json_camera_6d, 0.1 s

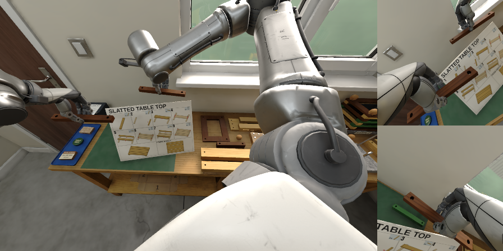R -135 -172 597, 0 66 75, 11 -75 66, 19, tips 16 33 134, 25 68 135, 6 68 135, -11 66 131. L -395 -33 474, 0 66 75, -8 75 -66, 19, tips 16 -33 134, 26 -68 135, 6 -68 135, -11 -66 131. Base. Head -36 49. Camera 669, 0 -66 -75
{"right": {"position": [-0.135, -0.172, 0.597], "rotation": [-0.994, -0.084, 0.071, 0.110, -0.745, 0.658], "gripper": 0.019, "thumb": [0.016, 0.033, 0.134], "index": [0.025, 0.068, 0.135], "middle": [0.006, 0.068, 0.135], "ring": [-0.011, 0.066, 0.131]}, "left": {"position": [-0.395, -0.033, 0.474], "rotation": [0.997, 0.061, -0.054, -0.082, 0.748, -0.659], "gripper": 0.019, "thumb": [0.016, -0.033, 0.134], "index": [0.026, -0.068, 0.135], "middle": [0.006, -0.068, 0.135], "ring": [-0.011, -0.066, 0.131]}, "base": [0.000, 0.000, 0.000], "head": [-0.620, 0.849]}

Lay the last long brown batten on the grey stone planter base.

{"right": {"position": [-0.134, -0.172, 0.596], "rotation": [-0.994, -0.085, 0.070, 0.110, -0.745, 0.658], "gripper": 0.004, "thumb": [0.016, 0.062, 0.123], "index": [0.022, 0.051, 0.129], "middle": [0.006, 0.060, 0.132], "ring": [-0.011, 0.060, 0.130]}, "left": {"position": [-0.395, -0.033, 0.474], "rotation": [0.997, 0.061, -0.054, -0.082, 0.749, -0.658], "gripper": 0.004, "thumb": [0.008, -0.062, 0.123], "index": [0.023, -0.052, 0.129], "middle": [0.006, -0.061, 0.132], "ring": [-0.011, -0.060, 0.129]}, "base": [-0.043, -0.042, -0.058], "head": [-0.619, 0.849]}
